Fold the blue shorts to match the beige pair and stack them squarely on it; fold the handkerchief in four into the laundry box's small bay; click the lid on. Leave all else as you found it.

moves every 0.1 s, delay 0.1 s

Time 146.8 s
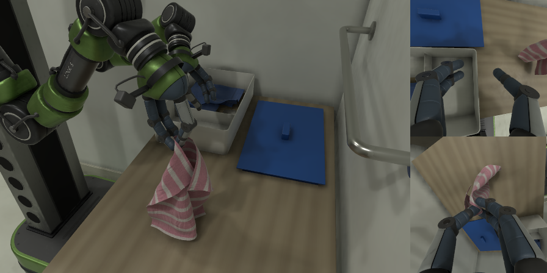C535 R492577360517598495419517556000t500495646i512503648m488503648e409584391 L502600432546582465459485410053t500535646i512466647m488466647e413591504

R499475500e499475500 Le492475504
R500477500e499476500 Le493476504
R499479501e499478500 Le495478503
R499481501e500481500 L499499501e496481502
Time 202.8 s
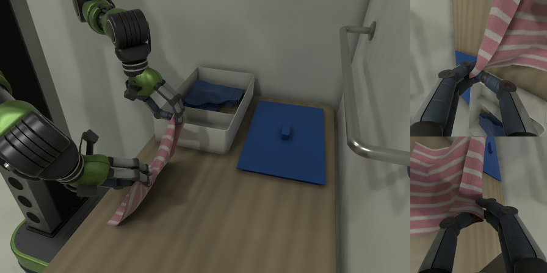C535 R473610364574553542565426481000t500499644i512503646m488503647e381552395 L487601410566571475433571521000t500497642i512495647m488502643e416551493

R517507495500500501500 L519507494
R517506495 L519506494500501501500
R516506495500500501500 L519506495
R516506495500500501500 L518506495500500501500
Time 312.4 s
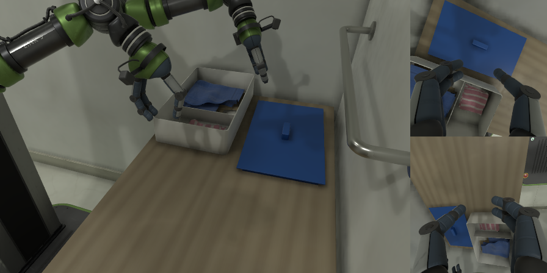C535 R480586394517598495407518533046t500468645i512531647m488531646e380556365 L544589453536593496507493400055t500536645i512465646m488464647e438549464

R497494498 L513500496494479507500
R497494498500501500500 L514499496494479507500
R497494498 L514499497495479507500
R497494498 L514499497495479507500
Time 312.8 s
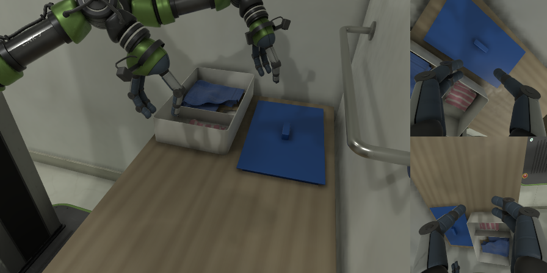C535 R480584393517598495408517534046t500468645i512531647m488531646e380556365 L549589452527596498533488406055t500536645i512465646m488464647e442546463

R497494497 L513498497495480507500
R497494497 L513499496496480507500
R497494497 L513498496497480506500
R497494498500501500500 L512499496498480506500
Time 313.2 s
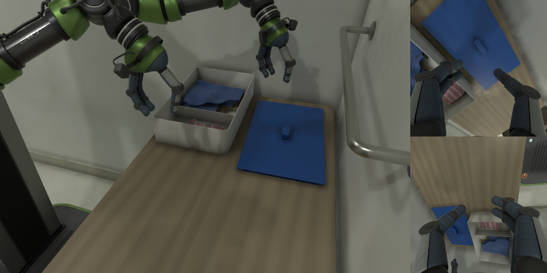C535 R479582393517598495408517534046t500468645i512531647m488531646e379557365 L554590451519598498556487418055t500536645i512465646m488464647e447543462

R497495498 L512499496499480505500
R497494498 L512499496499480505500
R497495498 L512499496499480505500
R497495498 L512499496499481505500
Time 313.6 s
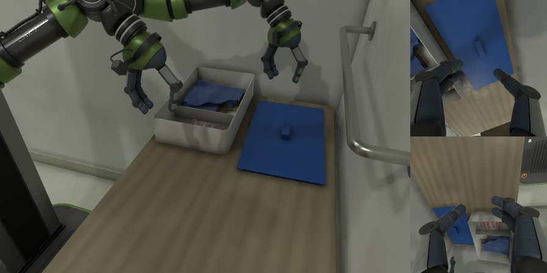C535 R479580392517598495408518535046t500468645i512531647m488531646e379557365 L559590450513599500575491434055t500536645i512465646m488464647e452540460

R497495498 L512499496499481505500
R497495498 L511499496499482505500
R497495498501501500500 L511498496499482505500
R497495498 L510499497499482505500
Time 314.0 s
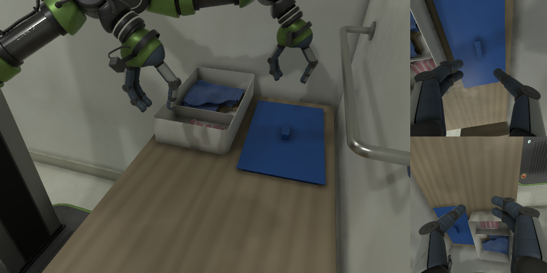C535 R478579392517598495408517535046t500468645i512531647m488531646e379557365 L563590449506600501588495453055t500536645i512465646m488464647e458535458

R497495498 L510499497499483505500
R497495498 L509499496500484504500
L506498497500489502500
hold
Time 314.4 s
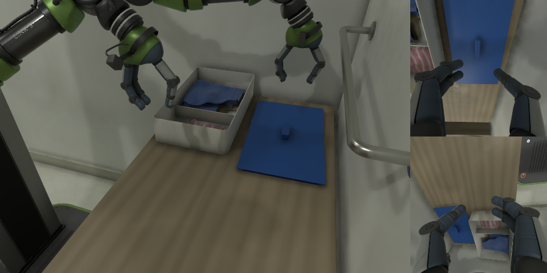C535 R477578391517599495408517536046t500468645i512531647m488531646e379557365 L567590448500600500596500471055t500536645i512465646m488464647e463529457

hold
L499499500500500500500
hold
hold
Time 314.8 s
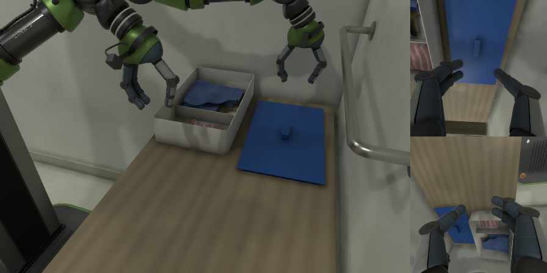C535 R477577391516599495408517536046t500468645i512531647m488531646e379557365 L567590448500600500596500472055t500536645i512465646m488464647e464529457

hold
L498498499
hold
hold
R498499499
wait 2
R499501499 L499501500
R499506499e501506500 L499505500e502504500
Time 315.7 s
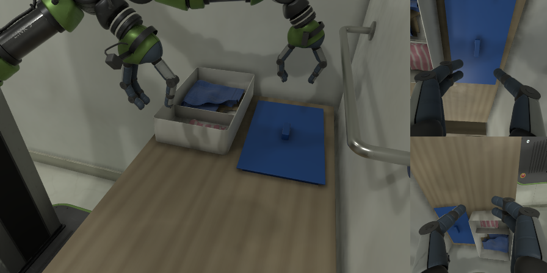C535 R477577391516599495408517536046t500468645i512531647m488531646e379557364 L567590448500600500596500472055t500536645i512465646m488464647e463529457

R499514499e501514500 L498513500e502512500
R498522499e500522500 L498521499e502520499
R499529500e499525500 L499528499e502523499
R499530500e500526500 L499529499e503523499
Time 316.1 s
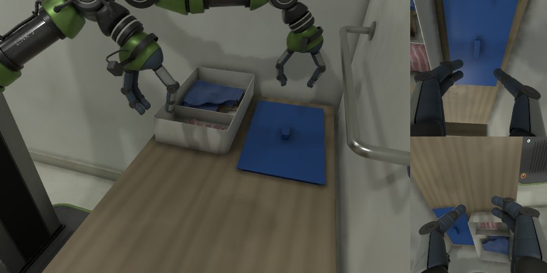C535 R477583391516599495408517536046t500468645i512531647m488531646e379563364 L567596448500600500596500472055t500536645i512465646m488464647e464535457

R499528500e500526500 L499527500e502523500
R498525499e501525500 L498524500e502524500
R498524499e501525500 L498523500e502524500
R498524499e501525500 L498523499e502524499
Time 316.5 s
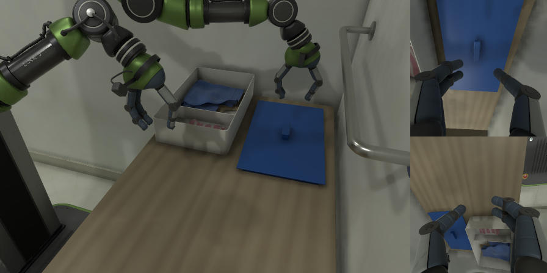C535 R477593391516599495408517536046t500468645i512531647m488531646e379572364 L567606448500600500596500472055t500536645i512465646m488464647e464544457

R499525500e501525500 L499524499e502523499
R499525500e501525500 L499525499e502523499
R499524500e501525501 L499524500e502523500
R499524499e501525501 L498523500e502524500
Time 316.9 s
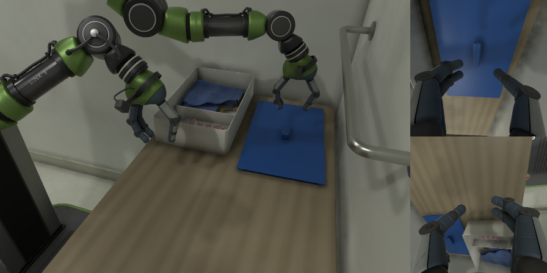C535 R477602391516599495408517536046t500468645i512531647m488531646e379581364 L567615448500600500596500472055t500536645i512465646m488464647e464552457

R499522499e502525501 L498521500e501524500
R499517499e503524501 L498517499e501524500
R499510500e503516501 Le501515499
hold
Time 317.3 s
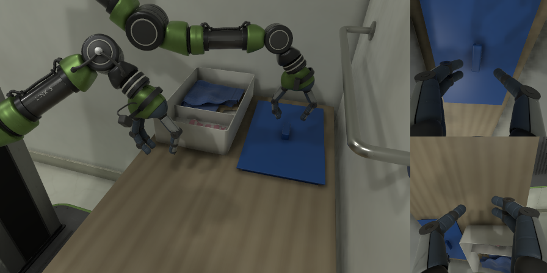C535 R477610391517599495408517536046t500468645i512531647m488531646e379589364 L567622448500600500596500472055t500536645i512465646m488464647e463561457

L499499500
hold
hold
hold
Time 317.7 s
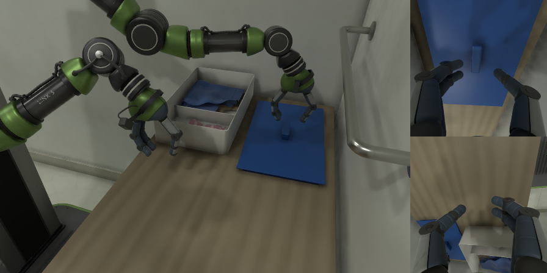C535 R477610391517599495408517536046t500468645i512531647m488531646e379589364 L567622448500600500596500472055t500536645i512465646m488464647e463561457

L498503500t500495500i500505500m500505500
L497507501
L495511502t500495500i500505500m500505500
L495513503500499500500t500495500i500505500m500505500
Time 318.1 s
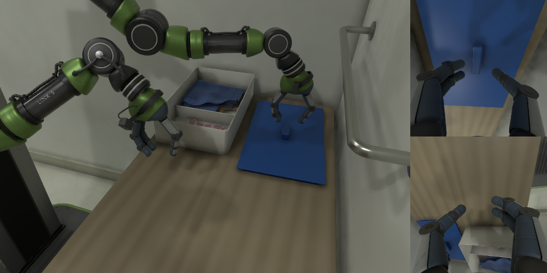C535 R477610391516599495408517536046t500468645i512531647m488531646e379589364 L567625448500600500596500472046t500532645i512469647m488469647e463562457

L496514502t500499500i500501500m500501500
L497515502t500491498i500507499m500507499
L498515501t500498500i500503500m500503500
L498515500t500491498i500507499m500508499
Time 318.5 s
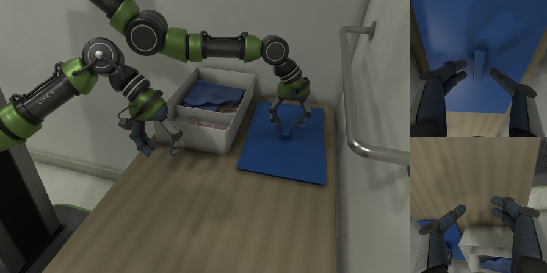C535 R477610391516599495408517536046t500468645i512531647m488531646e379589364 L566630449500600500596500473035t500526645i512474646m488474646e463562457

L498513500t500502501i500500501m500500501
L498511500
L498507500
Li500499500
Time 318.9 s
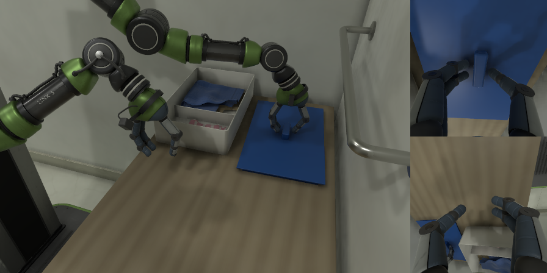C535 R477610391516599495408517536046t500468645i512531647m488531646e379589364 L566635449500600500596500473036t500527645i512474647m488474647e464561457

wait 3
R499499499
L499498499
L498498498
hold
L498498499
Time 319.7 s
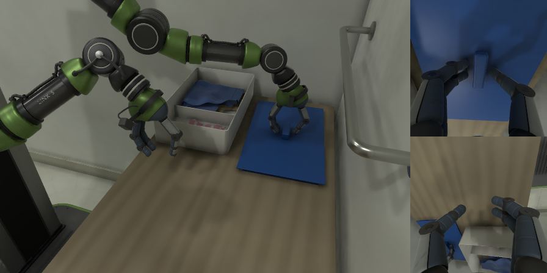C535 R477610391516599495408517536046t500468645i512531647m488531646e379589364 L566635449500600500596500473036t500527645i512474647m488474647e464561457

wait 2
Lt500496500i500505500m500505500
Lt500495500m500506500
Lt500495500i500505500m500506500
Lt500495500i500506500m500506500
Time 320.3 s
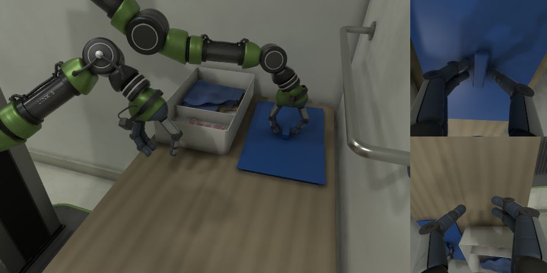C535 R477610391516599495408517536046t500468645i512531647m488531646e379589364 L566635449500600500596500473029t500524645i512478647m488478647e464561457

Lt500495500i500505500m500506500
Lt500495500i500506500m500506500
Lt500501500i500506500m500506500
Lt500501500i500503500m500501499
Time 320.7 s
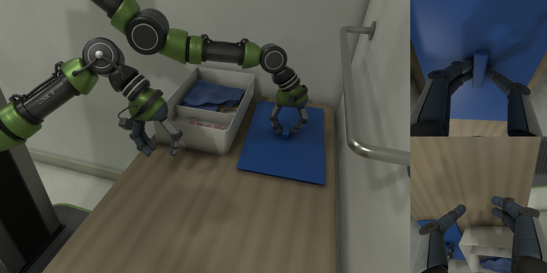C535 R477610391516599495408517536046t500468645i512531647m488531646e379589364 L566635449500600500596500473019t500520646i512483647m488483648e464561457

Lt500486495i500510496m500511495
Lt500472487i500517492m500519491
Lt500464479i500525487m500526487
Lt500466480m500526487
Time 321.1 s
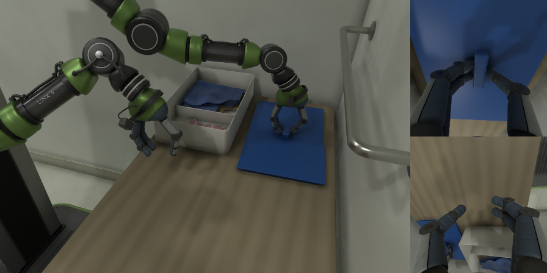C535 R477610391516599495408517536046t500468645i512531647m488531646e379589364 L566635449500600500596500473016t500518645i512485646m488485646e464561457

Lt500467481m500527487
hold
Lt500468482
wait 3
L499496499
L499493500
L499490500
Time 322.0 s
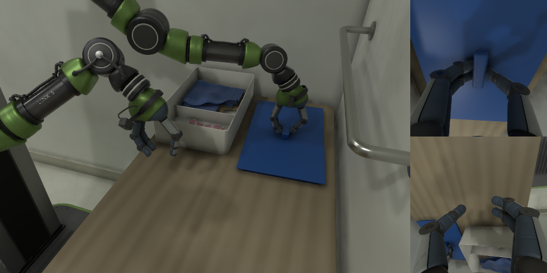C535 R477610391516599495408517536046t500468645i512531647m488531646e379589364 L566634449500600500596500473015t500518644i512485646m488485646e464561457

L499488500
L498486500
L498484499
L499483500
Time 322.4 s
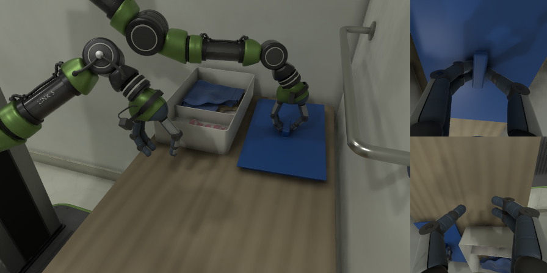C535 R477610391516599495408517536046t500468645i512531647m488531646e379589364 L565631449500600500596500473015t500517644i512485646m488485646e462562457

L499482500
L499481500
L498480500i500526486
L498478500
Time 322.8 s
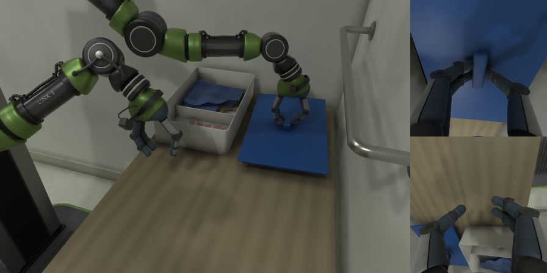C535 R477610391516599495408517536046t500468645i512531647m488531646e379589364 L566625449500600500596500473015t500517644i512485646m488485646e462563457

L497477500
L496476501
L496476502
L495476503
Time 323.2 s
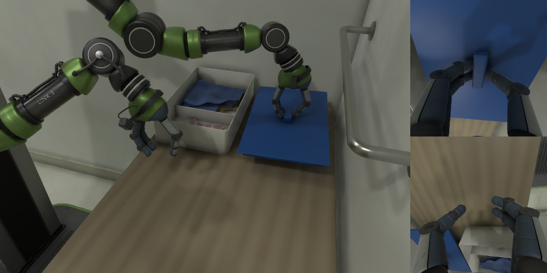C535 R477610391516599495408517536046t500468645i512531647m488531646e379589364 L565618450500600500596500473015t500517644i512485646m488485646e461564457

L493477503
L488478505
L484478508
L480481510
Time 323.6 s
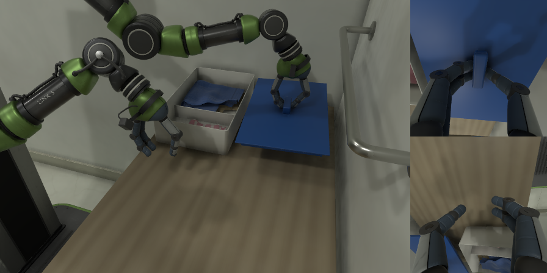C535 R477610391516599495408517536046t500468645i512531647m488531646e379589364 L562611451500600500596500473015t500517644i512485646m488485646e459566458

L478484512500501500500
L477489512
L476492513
L475494512
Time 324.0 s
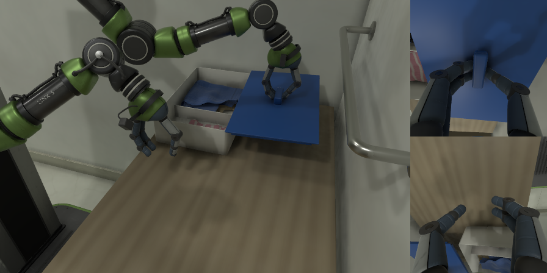C535 R477610391516599495408517536046t500468645i512531647m488531646e379589364 L555606455501600500596499472015t500517644i512485646m488485647e453571460

L474495513
L473495513
L473496514
L473497514
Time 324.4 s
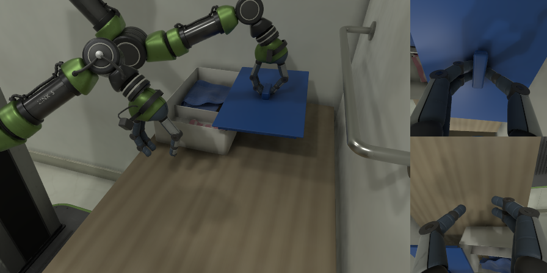C535 R477610391516599495408517536046t500468645i512531647m488531646e379589364 L546605460501600500596499472015t500517644i512485646m488485647e446576462

L473497514
L473498514
L473498513500501500500
L473499513
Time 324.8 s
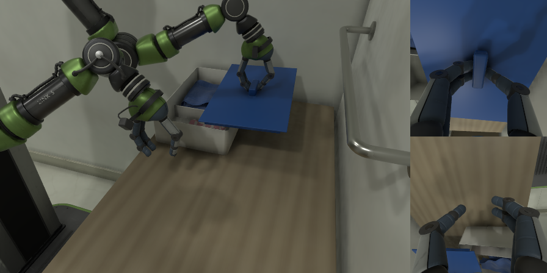C535 R477610391516599495408517536046t500468645i512531647m488531646e379589364 L537604464501600500596499472015t500517644i512485646m488485647e439580463

L474499513
L474499512
L475499511
L476499511
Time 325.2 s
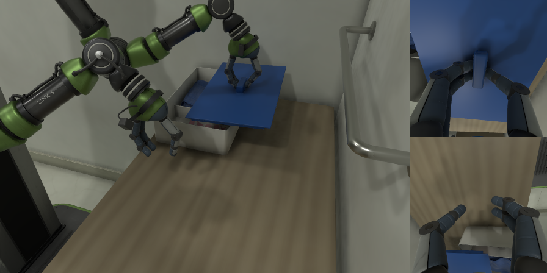C535 R477610391516599495408517536046t500468645i512531647m488531646e379589364 L528604469501600500596499471015t500517644i512485646m488485647e431584464

L476500511
L477500511
L478500510
L479499509
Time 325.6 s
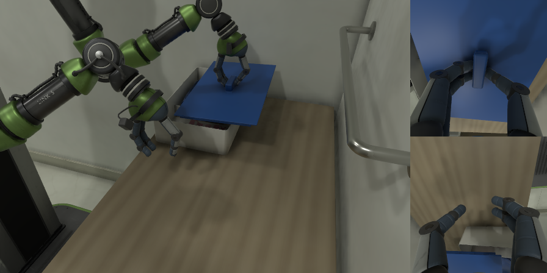C535 R477610391516599495408517536046t500468645i512531647m488531646e379589364 L520605473501600500596499471015t500517644i512485646m488485647e425586465

L480499509
L481500509
L482501508
L483502507500501501500
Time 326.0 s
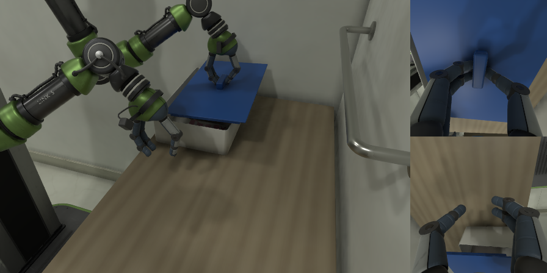C535 R477610391516599495408517536046t500468645i512531647m488531646e379589364 L514605476501600500596499471015t500517644i512485646m488485647e420588465

L484503506
L486503505
L487504504
L488503504t500469483i500527486m500528486
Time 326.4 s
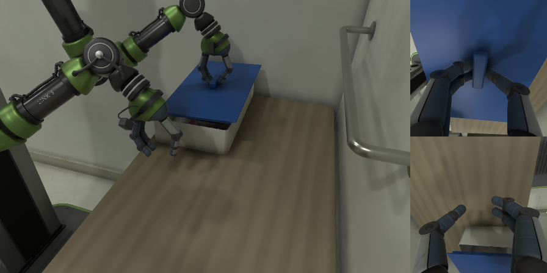C535 R477610391516599495408517536046t500468645i512531647m488531646e379589364 L508607478500600500595500470015t500517644i512485646m488485647e416589465

L489503504
L491503503
L492502502
L495501501
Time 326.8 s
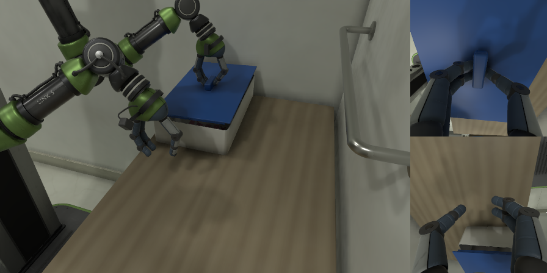C535 R477610391516599495408517536046t500468645i512531647m488531646e379589364 L505608479500600500595500470015t500517644i512485646m488485647e413590465

hold
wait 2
L499499500
L499500500
L499501500500500501500
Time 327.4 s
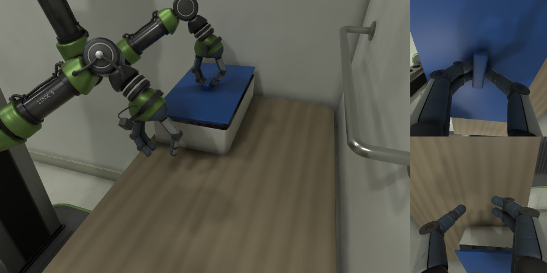C535 R477610391516599495408517536046t500468645i512531647m488531646e379589364 L504609480500600500595500470015t500517644i512485646m488485646e412590464

L499501500501500502500
L499501500501500502500
L500501500501500502500
L499502499500500502500
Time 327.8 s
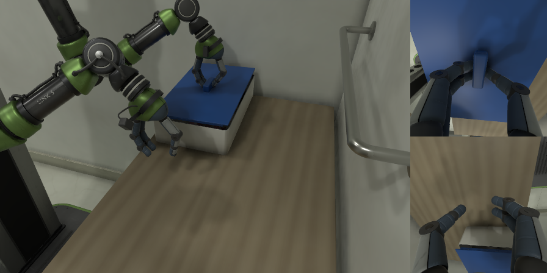C535 R477610391516599495408517536046t500468645i512531647m488531646e379589364 L504610480498600500595502470015t500517644i512485646m488485647e413590465

L499501499
L499501499
L499501500
L499501500
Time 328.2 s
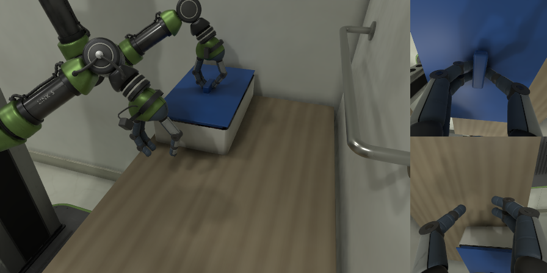C535 R477610391516599495408517536046t500468645i512531647m488531646e379589364 L505611480496600500595504470015t500517644i512485646m488485647e413589465

L499501500
L499501499
L499501499
L499501499
